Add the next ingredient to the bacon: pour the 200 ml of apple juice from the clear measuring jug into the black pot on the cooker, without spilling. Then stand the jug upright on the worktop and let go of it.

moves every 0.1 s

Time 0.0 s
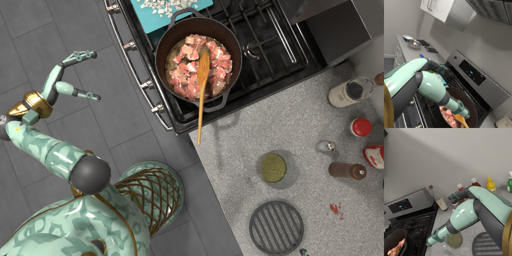C586 R546689190479534592598508519081t513490603i518589604m503590605e498696107 L443680289594532512514495401081t513510603i518411604m503411605e449657237

R498500501 L498500501
Lt506497501i500497499m500499500
L498501500t531478501i501492497m500492499
Lt548452489i503480488m500481496
Lt541431472i504474481m500470487
Lt509426461i504477481m500472483
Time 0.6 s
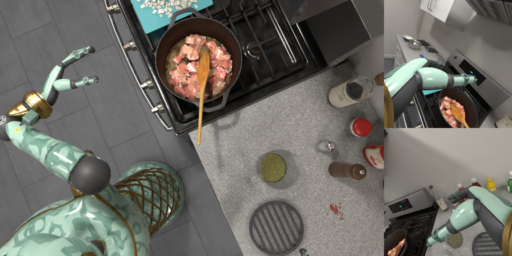C586 R546689190479534592598508519081t513490603i518589604m503590605e498696107 L443680289594532512514495401063t562467595i520394595m503390601e449657236

Lt488447469i502486487m500485490
Li501495495m500491492
Lt489492497i500500499m500496496
Lt496498499i499516509m500507505
Lt501502501i498535509m501530513
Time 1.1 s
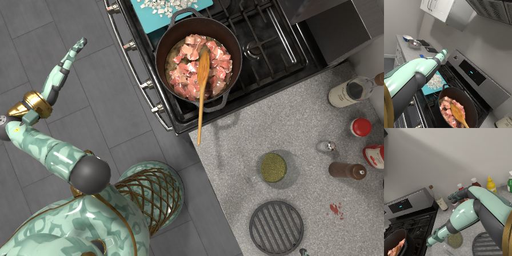C586 R546689190479534592598508519081t513490603i518589604m503590605e498696107 L443680289594532512514495401022t550415564i522387590m503374589e449657236

Lt504504502i498543501m501548509
Lt504504503i499531493m501544498
Lt503502501
Li500505497
Lt500501500m500503498
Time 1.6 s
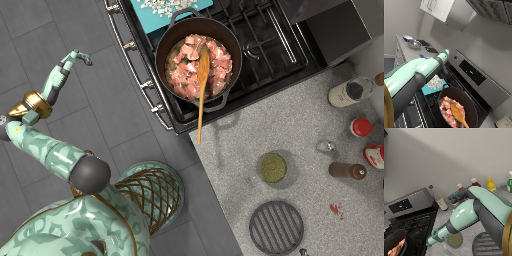C586 R546689190479534592598508519081t513490603i518589604m503590605e498696107 L443680289594532512514495401000t554419566i520432589m504428594e449657236

hold
L500505502499504499500
L502512505499510499500i500501499m500501500
L506521507499517499500
L511529507499525496500m500501500
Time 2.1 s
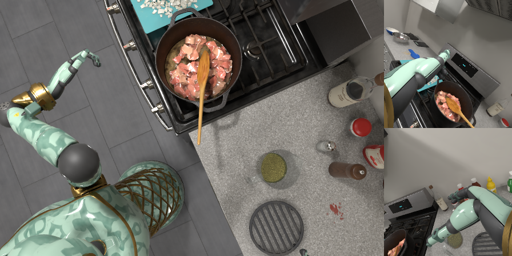C586 R546689190479534592598508519081t513490603i518589604m503590605e498695107 L446687290595530492494494400000t554420567i520433588m504430593e444655242

L515534506501530494500
L517536504503531493500i500501500m500501499
L521536500505531492500
R499500499 L523534497507530490500m500502500
L526529494508529489500
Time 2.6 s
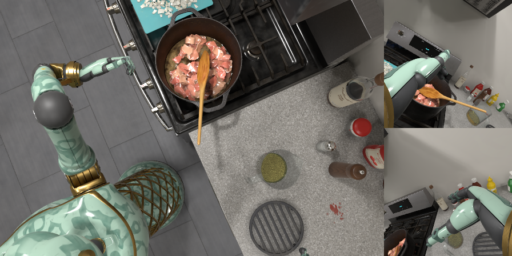C586 R546689191479534592598508519081t513490603i518589604m503590605e498696107 L457706289579519441439508421000t554420567i520434588m504432593e429661267

L529525492511528488500i500501499m500501500
L532520490513527488500
L535514488515526489500i500501499m500501499
L538509487518526491500
L540504486520525492500i500501500m500501499
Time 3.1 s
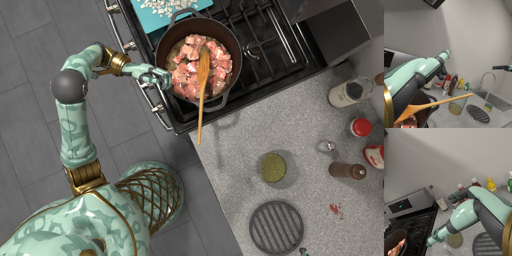C586 R546689191479534592598508519081t513490603i518589604m503590605e498696107 L473714284547524415415537463000t554420567i520435587m504433592e431673280

L542502484521523493500e524508502
L544501482522523494500i500501500m500501500e529507498
L545502480523522495500
L545504478524521496500i500501499m500501500
L543509476525521497500
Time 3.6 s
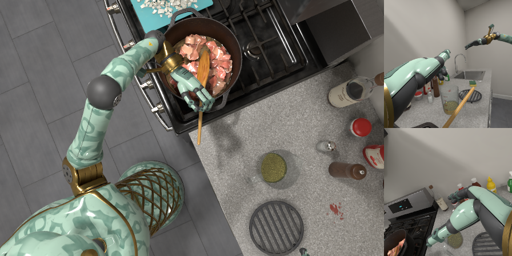C586 R546689191479534592598508519081t513490603i518589604m503590605e498696107 L499717274511561421418550527000t554420567i520437586m504434591e448676278

L541514473525521497500i499501499m500501499
L539521471525521497500
L536528469525521497500i500501500m500502499
L533534468526521497500i500501500
L530539468526520497500i500501500
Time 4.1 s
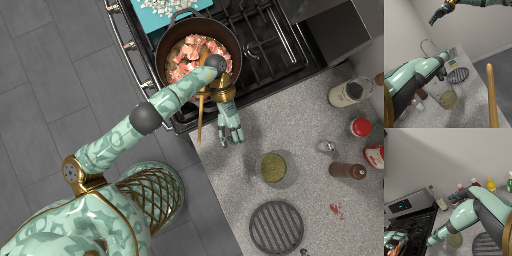C586 R546689190479534592598508519081t513490603i518589604m503590605e498696107 L518729261490588454439531573000t554420567i519438585m504436590e470685266

L526541468525519496500i500501500
L522540469524518495500i500501499m500501500
L516533474520515496500
L510523480514511496500
L503513488508506497500
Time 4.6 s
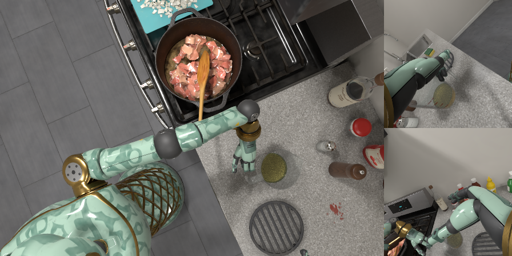C586 R547689190479534592598508519081t513490603i518589604m503590605e498696107 L532749247489599497467499594000t554420567i519439585m504437590e481698253

L498505495
hold
L495501500500500500500
hold
hold
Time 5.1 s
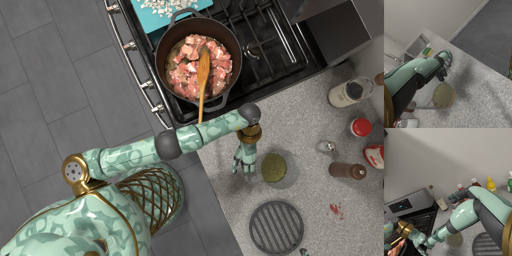C586 R546689190479534592598508519081t513490603i518589604m503590605e498696107 L532750247489599498468498595000t554420567i519439585m504437590e481699252

L496504499501500500500
L496510500502500500500
L496516500503500501500
L497521498504500501500
L498521494504498501500
